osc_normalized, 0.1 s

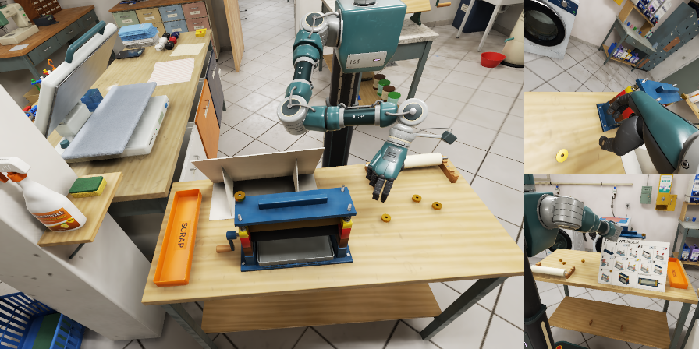R 567 -2 1015, 3 -2 -100, 80 -60 3, 43, tips 16 18 125, 24 76 126, 6 76 125, -10 40 66, -21 39 60. Base. Camera 1090 -277 1630, -70 -10 -71, -4 99 -10

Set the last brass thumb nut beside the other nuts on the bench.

[0.036, -0.085, 0.120, 0.000, 0.001, 0.018, 0.09, 0.000, 0.000, 0.000, 0.000, 0.000, 0.000, 0.000, 0.000, 0.000, 0.000, 0.000, 0.000, 0.000, 0.000, 0.000, 0.000, 0.000, 0.000]
